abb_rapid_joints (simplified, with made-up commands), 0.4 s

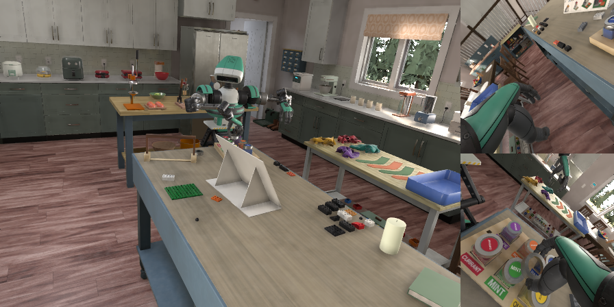R joints 91 40 -77 63 119 -88 -70, 553 -186 146, -1 0 -100, -8 100 0, 51, tips 15 14 124, 24 80 126, 6 80 126, -10 43 56, -22 42 51. L joints 70 77 -47 126 72 -84 45, 440 276 193, -1 0 -100, -100 0 1, 61, tips 15 -9 124, 24 -84 125, 6 -85 125, -10 -40 66, -22 -39 59. Torso joints 327. Base. Camera 2387 -1125 770, -84 42 -34, 42 90 8
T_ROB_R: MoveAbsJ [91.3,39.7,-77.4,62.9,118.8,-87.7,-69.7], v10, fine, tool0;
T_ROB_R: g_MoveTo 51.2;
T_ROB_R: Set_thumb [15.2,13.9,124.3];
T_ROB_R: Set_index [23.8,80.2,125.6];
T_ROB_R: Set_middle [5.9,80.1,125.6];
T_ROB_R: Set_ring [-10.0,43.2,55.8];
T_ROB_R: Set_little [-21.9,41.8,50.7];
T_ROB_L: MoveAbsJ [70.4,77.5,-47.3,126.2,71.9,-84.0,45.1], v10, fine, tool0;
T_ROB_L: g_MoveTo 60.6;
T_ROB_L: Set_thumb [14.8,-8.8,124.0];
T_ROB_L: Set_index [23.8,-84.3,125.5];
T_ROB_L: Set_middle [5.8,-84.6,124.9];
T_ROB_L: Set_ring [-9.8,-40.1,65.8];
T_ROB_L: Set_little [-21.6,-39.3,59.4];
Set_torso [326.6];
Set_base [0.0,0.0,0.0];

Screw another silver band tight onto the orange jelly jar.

T_ROB_R: MoveAbsJ [91.7,29.2,-76.8,52.6,118.8,-98.3,-84.3], v150, fine, tool0;
T_ROB_R: g_MoveTo 35.9;
T_ROB_R: Set_thumb [16.3,37.1,120.2];
T_ROB_R: Set_index [22.9,67.5,123.5];
T_ROB_R: Set_middle [6.0,67.8,122.4];
T_ROB_R: Set_ring [-10.4,42.8,55.8];
T_ROB_R: Set_little [-21.4,41.5,50.9];
T_ROB_L: g_MoveTo 60.8;
T_ROB_L: Set_thumb [14.8,-8.4,123.9];
T_ROB_L: Set_index [23.8,-83.9,125.5];
T_ROB_L: Set_middle [5.8,-84.7,124.8];
T_ROB_L: Set_ring [-9.8,-40.2,65.3];
T_ROB_L: Set_little [-21.5,-39.8,59.1];
Set_base [-0.1,-0.1,0.0];
